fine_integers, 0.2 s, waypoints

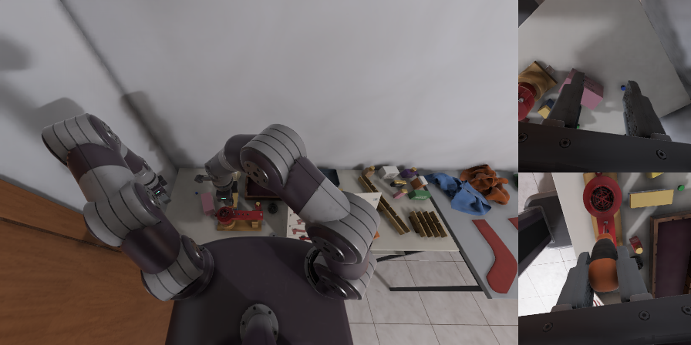R 324 125 1076, 1 1 -100, 100 2 1, 29. L 362 422 1018, -1 -1 -100, 74 68 -1, 46. Base. Head 0 56. Camera 13 3 1729, 56 0 -83, 0 -100 0
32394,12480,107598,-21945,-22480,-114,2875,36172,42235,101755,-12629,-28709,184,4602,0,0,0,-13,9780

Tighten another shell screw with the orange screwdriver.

32223,12396,107615,-15779,-27107,-19,1752,36171,42241,101764,-12677,-28728,-13,4602,-19,-13,0,-54,9759
